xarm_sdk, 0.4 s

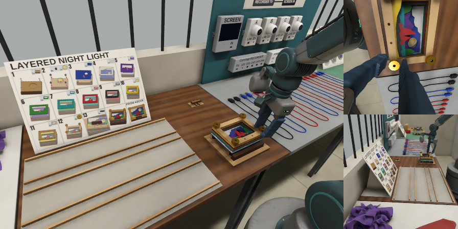R 379 -49 84, 13 -1 -99, 99 -7 13, 33. Base. Camera -65 399 503, 78 -21 -59, -22 -97 5
arm.set_servo_cartesian([379.0, -48.7, 84.4, 172.3, 0.3, 86.0])
arm.set_gripper_position(313)
base.move(0.0, 0.0, 0.0)

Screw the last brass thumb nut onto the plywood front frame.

arm.set_servo_cartesian([373.7, -37.2, 84.2, 172.2, -0.5, 137.9])
base.move(-0.2, -0.2, 0.0)
